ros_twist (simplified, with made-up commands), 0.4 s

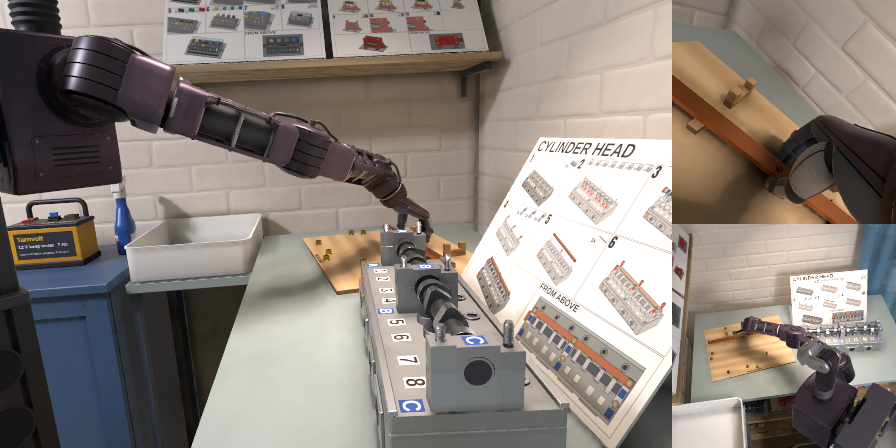R 685 -277 27, 3 4 -100, 80 -60 0, 17, tips 13 23 104, 18 53 105, 4 53 106, -10 53 103, -23 54 91. Base. Camera -203 -811 294, 74 64 -21, 65 -76 -5

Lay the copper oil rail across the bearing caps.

twist: {linear: {x: 0.000, y: 0.000, z: 0.000}, angular: {x: 0.00, y: 0.00, z: 0.00}}
gripper: {position: 0.000}
thumb: {thumb_x: 0.000, thumb_y: 0.015, thumb_z: -0.004}
index: {index_x: 0.000, index_y: -0.007, index_z: 0.000}
middle: {middle_x: 0.000, middle_y: -0.005, middle_z: -0.001}
ring: {ring_x: 0.000, ring_y: -0.005, ring_z: -0.001}
little: {little_x: 0.000, little_y: -0.016, little_z: 0.000}
cmd_vel: {linear: {x: 0.000, y: 0.000}, angular: {z: 0.000}}
